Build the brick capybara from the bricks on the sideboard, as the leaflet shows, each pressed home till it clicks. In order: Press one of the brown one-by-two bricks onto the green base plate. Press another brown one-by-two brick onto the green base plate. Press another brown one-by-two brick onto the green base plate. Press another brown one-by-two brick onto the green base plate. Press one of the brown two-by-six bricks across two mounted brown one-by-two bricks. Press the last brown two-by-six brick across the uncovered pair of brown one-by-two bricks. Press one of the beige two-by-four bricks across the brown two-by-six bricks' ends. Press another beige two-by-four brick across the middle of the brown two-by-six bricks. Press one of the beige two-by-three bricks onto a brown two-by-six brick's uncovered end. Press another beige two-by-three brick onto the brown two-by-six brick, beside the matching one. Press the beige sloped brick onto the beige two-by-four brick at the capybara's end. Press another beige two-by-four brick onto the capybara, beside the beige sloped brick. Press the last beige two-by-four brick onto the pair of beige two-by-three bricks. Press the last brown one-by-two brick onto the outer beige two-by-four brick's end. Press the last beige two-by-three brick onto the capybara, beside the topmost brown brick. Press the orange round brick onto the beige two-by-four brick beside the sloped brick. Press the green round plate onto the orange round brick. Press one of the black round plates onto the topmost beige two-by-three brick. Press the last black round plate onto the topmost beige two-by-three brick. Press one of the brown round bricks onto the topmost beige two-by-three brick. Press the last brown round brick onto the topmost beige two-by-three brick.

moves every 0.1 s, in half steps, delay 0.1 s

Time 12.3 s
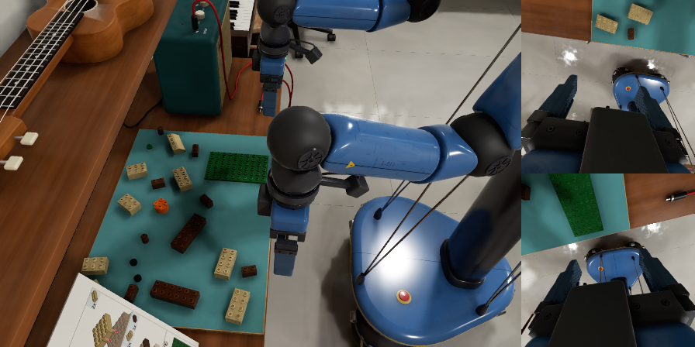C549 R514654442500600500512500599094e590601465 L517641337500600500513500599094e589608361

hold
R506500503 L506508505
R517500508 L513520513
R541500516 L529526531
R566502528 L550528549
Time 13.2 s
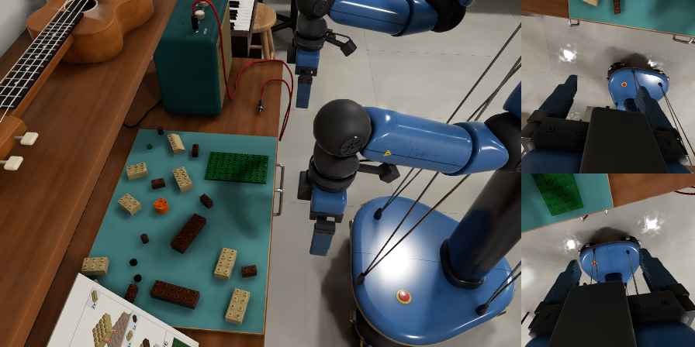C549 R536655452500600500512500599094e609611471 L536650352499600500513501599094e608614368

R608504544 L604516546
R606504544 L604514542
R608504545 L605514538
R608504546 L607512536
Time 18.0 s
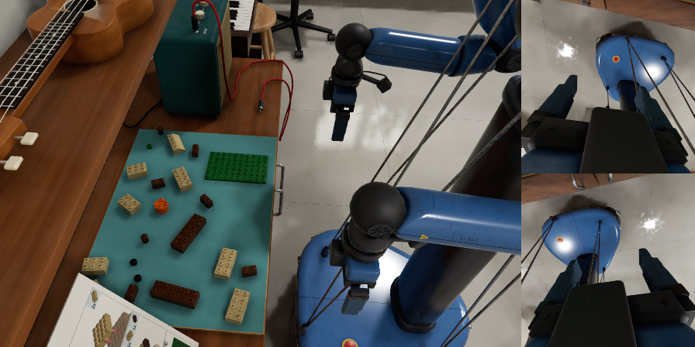C549 R555674442500600500507500600094e635613436 L547674334500600500507500600094e627613328

R500540500e500540500 L500540500e500540500
R500540500e500540500 L500540500e500540500
R500538500e500540500 L500538500e500540500
R500538500e500542500 L500538500e500540500
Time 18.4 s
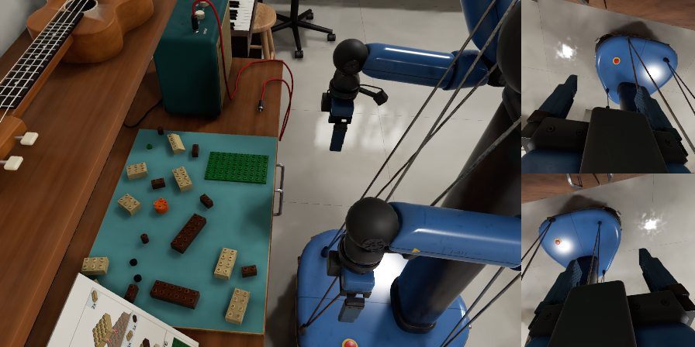C549 R555683442500600500507500600094e635622436 L547683334500600500507500600094e627622328

R500540500e500542500 L500540500e500542500
R500540500e500542500 L500540500e500542500
R500540500e500542500 L500540500e500542500
R500534500e500542500 L500536500e500542500
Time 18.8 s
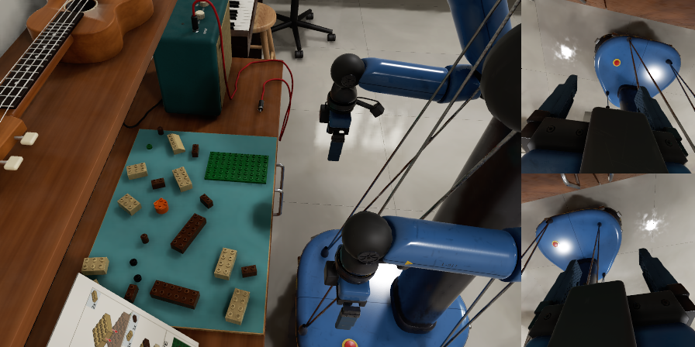C549 R555692442500600500507500600094e635631436 L547692334500600500507500600094e627631328

R500524500e500538500 L500524500e500538500
R500512500 L500510500
hold
L500502500
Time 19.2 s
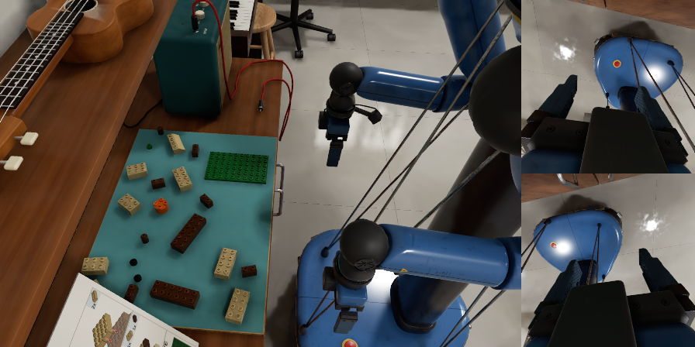C549 R555696442500600500507500600094e635639436 L547696334500600500507500600094e627638328

hold
hold
L490498500500496500460
L473494502500488500460
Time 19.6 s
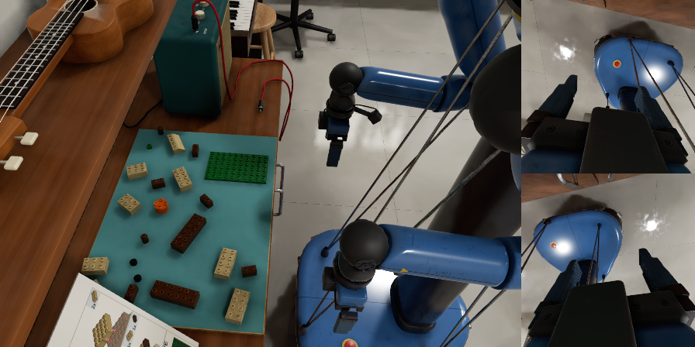C549 R555696442500600500507500600094e635639436 L547696334500600500507500600094e627638328

L445492502500476500460
L420492504500466500500
L400490505500458500460
L388490505500454500460
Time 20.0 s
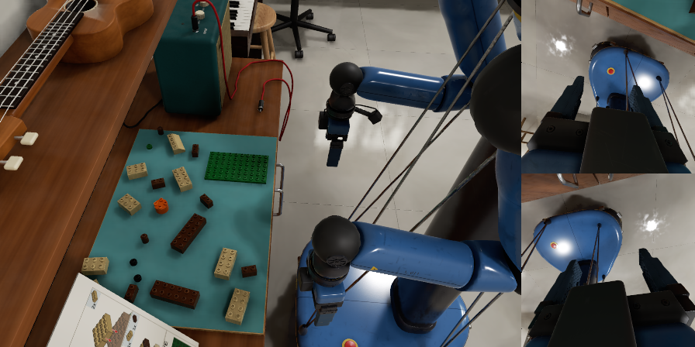C549 R555696442500600500507500600094e635639436 L533695335499600500486500599067e616645329

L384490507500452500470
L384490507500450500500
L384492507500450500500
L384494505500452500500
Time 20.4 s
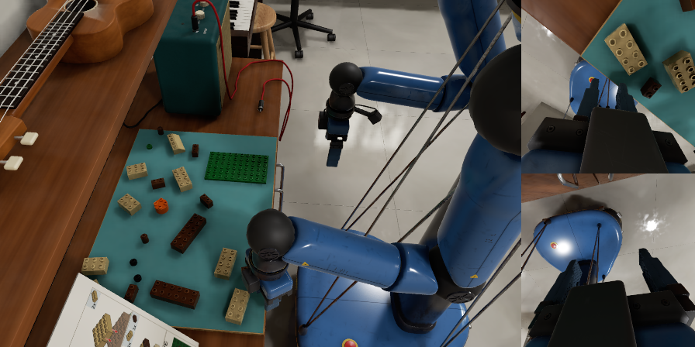C549 R555697442500600500507500600094e635639436 L504693337500600500446500584029e581655332

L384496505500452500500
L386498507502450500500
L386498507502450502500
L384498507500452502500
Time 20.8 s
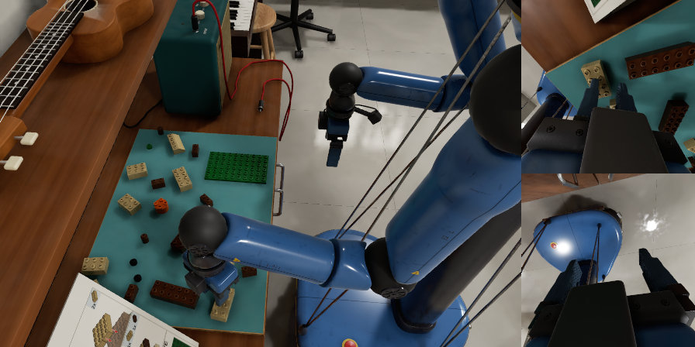C549 R555697442500600500507500600094e635638436 L479692338501600500419500558029e556653333

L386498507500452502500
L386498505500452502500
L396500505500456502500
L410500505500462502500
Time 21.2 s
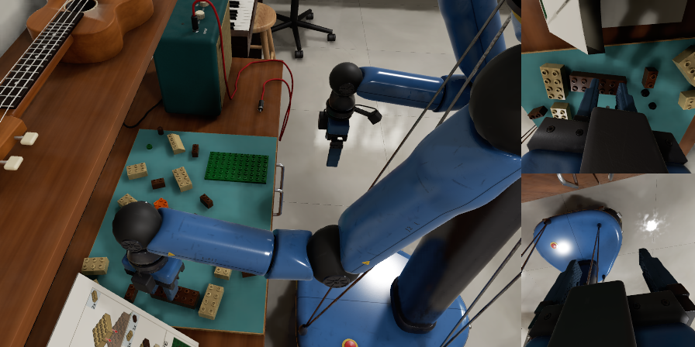C549 R555697442500600500507500600094e635638436 L456692339501600500405501530029e538647334

L439500503500472502500
L465500503500484502500
L486500502
hold
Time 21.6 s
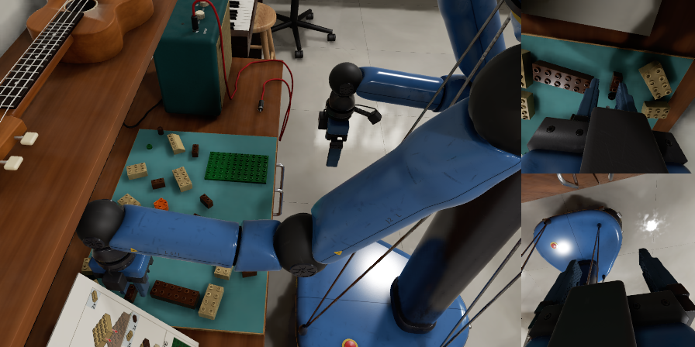C549 R555697442500600500507500600094e635639436 L444692340500600500401500512029e524639335

hold
hold
hold
L494502499500504500500
L488506500500508500500
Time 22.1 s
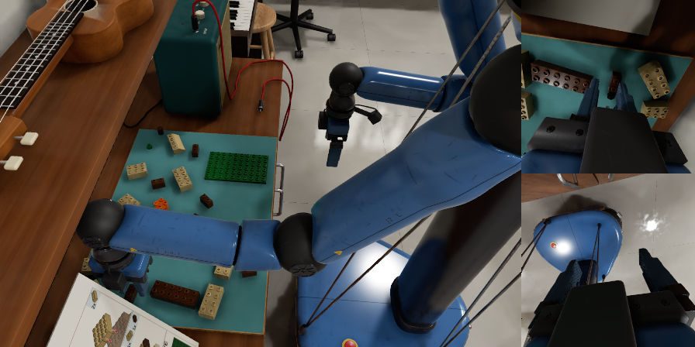C549 R555697442500600500507500600094e635639436 L444692340500600500401500512029e524639335

L486508500500510500500
L488510500500510500500
L492516499500508500500
L498520500
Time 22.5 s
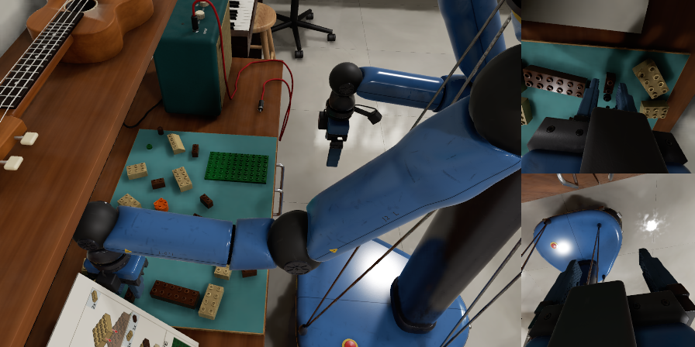C549 R555697442500600500507500600094e635639436 L442694340500600500402500519029e521638335

L500520500
L500514500
L500508500
L500506500
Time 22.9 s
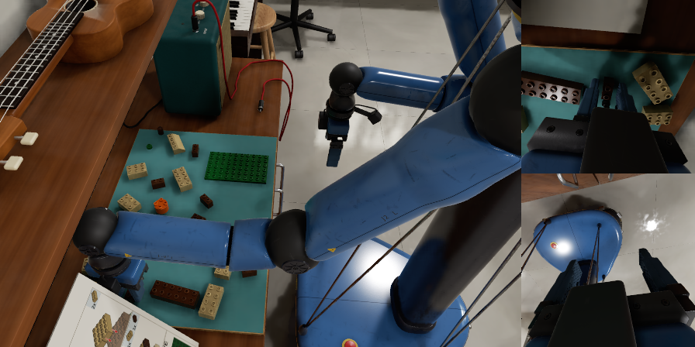C549 R555697442500600500507500600094e635639436 L441698340500600500402500521029e521637335

hold
hold
hold
L500500500500500500470
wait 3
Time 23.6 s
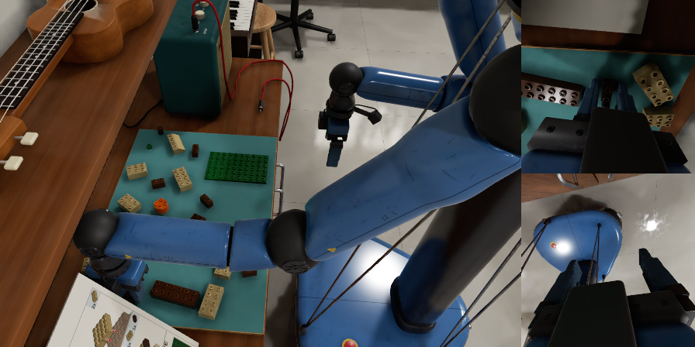C549 R555697442500600500507500600094e635639436 L441699340500600500402500520029e521637335

hold
hold
hold
hold
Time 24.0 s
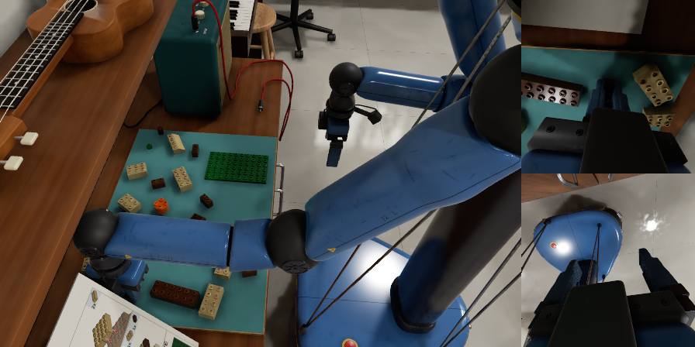C549 R555697442500600500507500600094e635639436 L441699340500600500402500520014e521637335

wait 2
L502486500
L502472502
L506466511500504500500
L515464522500510500500
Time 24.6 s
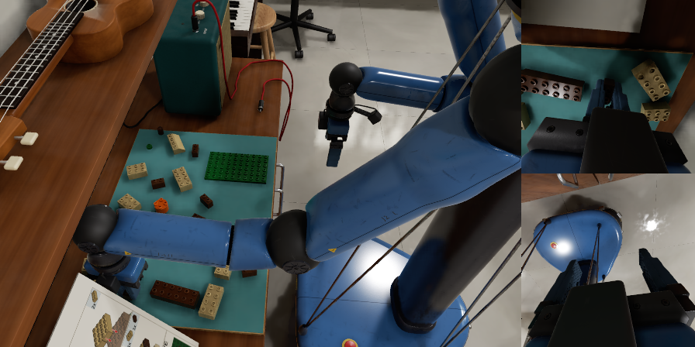C549 R555697442500600500507500600094e635639436 L442695340500600500402500521014e521638335

L533466549500522500500
L549472574500532498500
L563478592500540498500
L569482604500546500500
